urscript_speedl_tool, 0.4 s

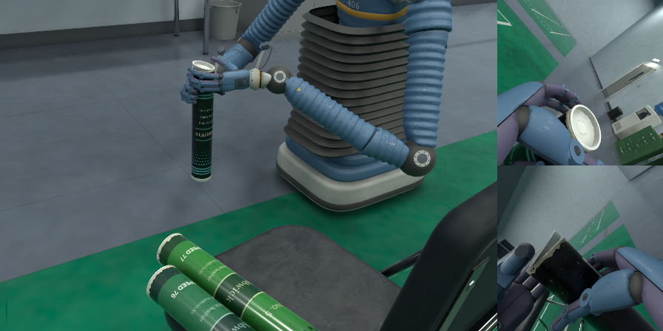R -87 581 1437, 38 -1 -92, -92 -1 -38, 69, tips 14 -1 144, 23 83 143, 6 83 143, -11 86 138. L -105 502 1457, -82 -8 57, 58 -16 80, 96, tips 15 13 142, 24 -95 142, 6 -101 142, -11 -101 137. Camera 1080, 3 50 86, 100 -7 0

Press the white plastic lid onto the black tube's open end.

speedl(in_tool([0.000, 0.000, 0.000, 0.00, 0.00, 0.00]), a=5) # right
rq_move(137) # right
set_thumb([0.000, 0.000, 0.000]) # right
set_index([0.000, 0.000, 0.000]) # right
set_middle([0.000, 0.000, 0.000]) # right
set_ring([0.000, 0.000, 0.000]) # right
speedl(in_tool([0.108, 0.006, 0.007, -0.12, -0.25, 0.20]), a=5) # left
rq_move(51) # left
set_thumb([0.001, -0.006, 0.000]) # left
set_index([0.000, 0.000, 0.000]) # left
set_middle([0.000, 0.009, 0.000]) # left
set_ring([0.000, 0.011, 0.000]) # left
